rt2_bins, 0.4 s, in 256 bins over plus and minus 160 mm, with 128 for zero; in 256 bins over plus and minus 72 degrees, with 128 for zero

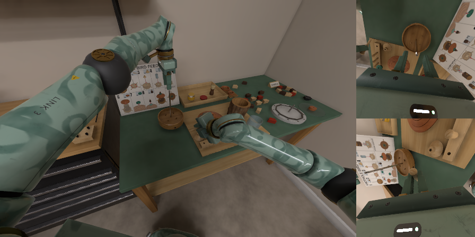R 514 -7 152, 58 42 -70, -41 -59 -69, 12. L 656 163 271, 0 -1 -100, 85 53 0, 40. Base. Camera 149 15 552, 71 13 -70, 18 -98 0

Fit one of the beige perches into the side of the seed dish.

0 128 173 133 163 183 85 255 128 128 128 128 128 128 163 128 128 128
